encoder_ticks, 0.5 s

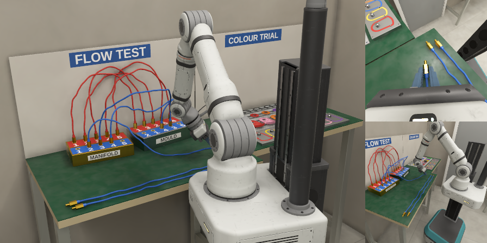R joints 85 41 116 -51 49 -29, -34 -437 843, -60 14 -79, 23 97 0, 14. Torso joints 501. Base. Camera 451 1033 1532, -22 -91 -35, -97 24 -2
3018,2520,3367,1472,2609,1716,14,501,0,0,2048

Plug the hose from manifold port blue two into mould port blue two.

3152,2430,3274,1961,2542,1203,0,501,0,0,2048
